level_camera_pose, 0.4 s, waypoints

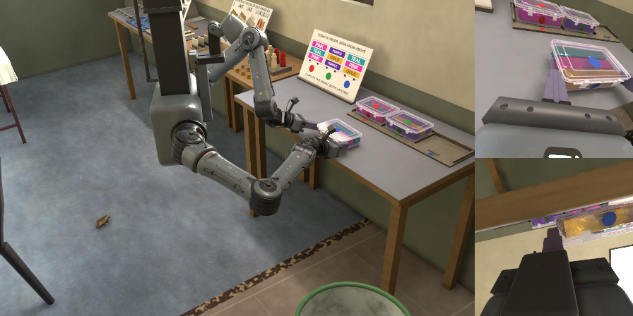R 365 1017 1637, 78 31 55, -56 -4 82, 0. L 279 1018 1806, 92 36 13, 18 -11 -98, 0. Base. Camera 1857, -4 54 84, 100 6 0
R591754659578531555444496582000 L570754701592536513518489402000 B500500500

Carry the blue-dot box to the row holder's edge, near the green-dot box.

R590754661577531556442495582000 L570754700593536511516487402000 B500500488
